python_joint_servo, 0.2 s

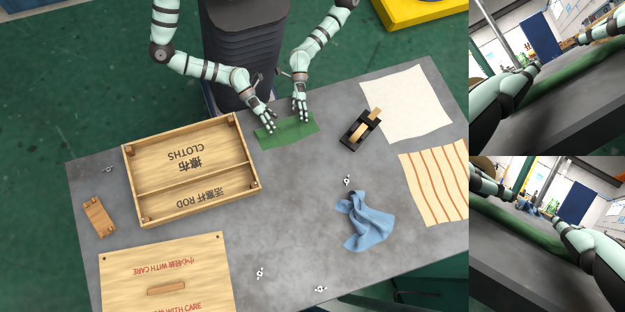R joints 30 32 -69 93 -23 -54 126, 475 -53 835, 46 36 -81, 87 -2 48, 24, tips 47 87 62, 22 121 81, 3 128 85. L joints 25 30 -62 94 -24 -51 118, 470 53 834, 46 -35 -82, -88 -3 -48, 24, tips 46 -88 62, 22 -120 81, 4 -129 85. Torso joints 336. Base. Camera 958 -358 2091, -29 10 -95, 31 95 1
right.servo_j([0.529, 0.564, -1.200, 1.629, -0.400, -0.948, 2.207])
right.gripper.move(0.024)
right.move_thumb(0.047, 0.087, 0.062)
right.move_index(0.022, 0.121, 0.081)
right.move_middle(0.003, 0.128, 0.085)
left.servo_j([0.434, 0.523, -1.082, 1.641, -0.416, -0.893, 2.063])
left.gripper.move(0.024)
left.move_thumb(0.046, -0.088, 0.062)
left.move_index(0.022, -0.120, 0.081)
left.move_middle(0.004, -0.129, 0.085)
torso.move(0.336)
base.move(0.000, 0.000, 0.000)

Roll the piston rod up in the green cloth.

right.servo_j([0.499, 0.565, -1.200, 1.647, -0.425, -0.958, 2.211])
right.gripper.move(0.025)
right.move_thumb(0.047, 0.088, 0.062)
right.move_middle(0.003, 0.129, 0.086)
left.servo_j([0.402, 0.522, -1.083, 1.658, -0.445, -0.900, 2.069])
left.gripper.move(0.025)
left.move_thumb(0.046, -0.088, 0.063)
left.move_index(0.022, -0.121, 0.081)
